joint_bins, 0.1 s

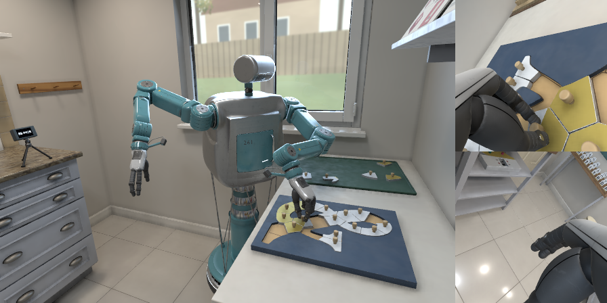R joints 70 147 -90 137 -107 30 -147, 198 -540 122, -5 0 -100, 88 -47 -5, 96, tips 15 -12 123, 21 106 124, 4 106 125. L joints 77 -2 -81 75 28 -88 82, 566 -63 40, 2 -1 -100, -99 -13 -2, 2, tips 15 -35 124, 16 -60 126, 7 -44 65. Torso joints 261. Base. Camera 1211 -623 527, -88 39 -28, 42 91 -4

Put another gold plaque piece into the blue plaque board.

128 128 128 128 127 128 128 255 128 128 128 128 128 128 128 128 128 129 128 126 127 131 129 129 8 128 130 128 128 127 128 128 128 129 128 128 128 128
